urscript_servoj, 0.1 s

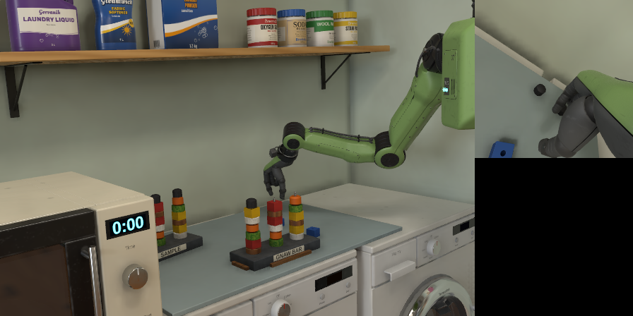R joints 15 32 91 -88 52, 510 -452 106, -6 -3 -100, 54 -84 -1, 28, tips 15 17 124, 15 76 125, 6 44 74, -10 40 66. Torso joints 824. Base. Camera 587 1205 508, 3 -99 -17, -100 -2 -5
servoj([0.2685, 0.5640, 1.5825, -1.5334, 0.9160])
rq_move(180)
set_thumb([0.015, 0.017, 0.124])
set_index([0.015, 0.076, 0.125])
set_middle([0.006, 0.044, 0.074])
set_ring([-0.010, 0.040, 0.066])
set_torso([0.824])
set_base([0.000, 0.000, 0.0000])

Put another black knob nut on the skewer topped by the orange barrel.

servoj([0.3230, 0.6141, 1.3660, -1.4253, 1.0360])
set_ring([-0.010, 0.041, 0.065])
set_base([0.000, 0.000, -0.0002])
